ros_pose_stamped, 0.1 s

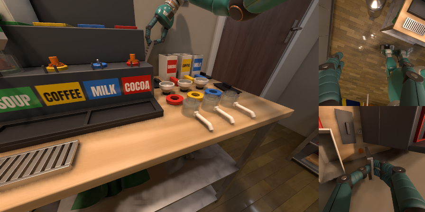R 654 -383 176, 25 52 -81, 24 78 58, 0, tips 0 -8 145, 12 7 145, -12 7 146. L 266 339 282, 0 0 -100, 0 -100 0, 126, tips 0 75 145, 12 -74 147, -12 -74 147. Base. Head -38 31. Camera 167 -55 179, 67 -52 -52, -61 -79 0
right_pose: {position: {x: 0.6538, y: -0.3828, z: 0.1763}, orientation: {x: 0.156, y: 0.939, z: 0.294, w: 0.086}}
right_gripper: {position: 0.0000}
right_thumb: {thumb_x: 0.0000, thumb_y: -0.0084, thumb_z: 0.1449}
right_index: {index_x: 0.0115, index_y: 0.0067, index_z: 0.1454}
right_middle: {middle_x: -0.0115, middle_y: 0.0068, middle_z: 0.1455}
left_pose: {position: {x: 0.2656, y: 0.3391, z: 0.2824}, orientation: {x: -1.000, y: 0.000, z: 0.000, w: 0.001}}
left_gripper: {position: 0.1261}
left_thumb: {thumb_x: 0.0000, thumb_y: 0.0751, thumb_z: 0.1454}
left_index: {index_x: 0.0115, index_y: -0.0740, index_z: 0.1466}
left_middle: {middle_x: -0.0115, middle_y: -0.0740, middle_z: 0.1466}
base: {forward: 0.0000, left: 0.0000, turn_left: 0.000}
head: {pan: -0.661, tilt: 0.547}

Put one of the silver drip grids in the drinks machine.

right_pose: {position: {x: 0.6521, y: -0.3821, z: 0.2067}, orientation: {x: 0.157, y: 0.948, z: 0.266, w: 0.081}}
right_thumb: {thumb_x: 0.0000, thumb_y: 0.0190, thumb_z: 0.1292}
right_index: {index_x: 0.0115, index_y: -0.0213, index_z: 0.1273}
right_middle: {middle_x: -0.0115, middle_y: -0.0217, middle_z: 0.1265}
left_pose: {position: {x: 0.2656, y: 0.3392, z: 0.2823}, orientation: {x: -1.000, y: 0.000, z: 0.000, w: 0.001}}
base: {forward: -0.0001, left: 0.0000, turn_left: 0.000}
